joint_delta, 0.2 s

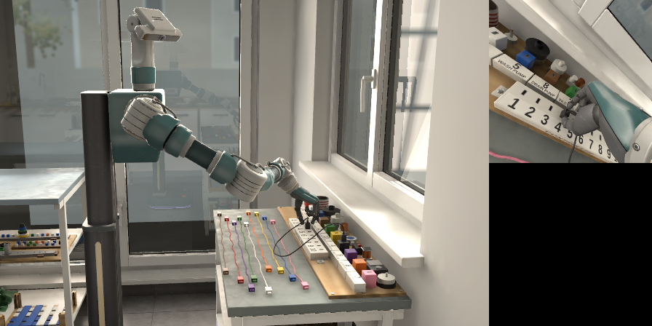R joints 59 12 -81 79 21 -73 75, 611 80 868, 4 -1 -100, 100 -3 4, 10, tips 15 29 124, 15 65 126, 7 44 76, -10 41 64, -21 39 59. Torso joints 766. Base. Camera 187 -1615 1434, 11 97 -20, 99 -11 1

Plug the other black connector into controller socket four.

R505507502515499498494491t500505500i501493499m500499498r500499502l500500500 B500500500
